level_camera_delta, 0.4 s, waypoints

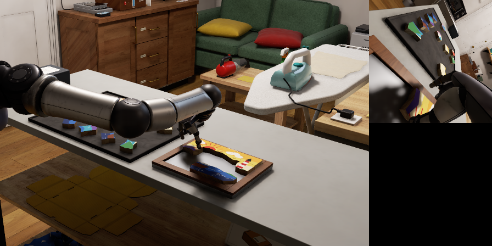R 38 635 1353, 16 98 13, -63 0 78, 44, tips 13 0 105, 13 78 106, 5 36 62, -9 34 55. Base. Camera 1522, 1 39 92, 100 -3 0

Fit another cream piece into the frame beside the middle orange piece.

R448477559498558504499t500500500i500499500m500500500r500500500 B500500500
